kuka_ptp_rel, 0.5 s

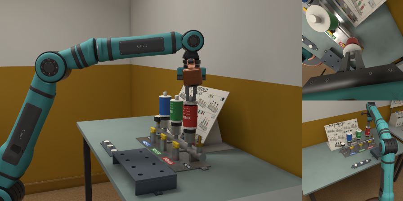R joints 14 19 65 0 95 99, 823 -183 251, 0 0 -100, 92 -39 0, 16. Camera 380 -1315 439, 24 96 -16, 97 -24 0

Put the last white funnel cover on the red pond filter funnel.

PTP_REL {A1 -0.05, A2 -0.21, A3 1.05, A4 0.00, A5 -0.84, A6 0.05}
GRIP(10.3)
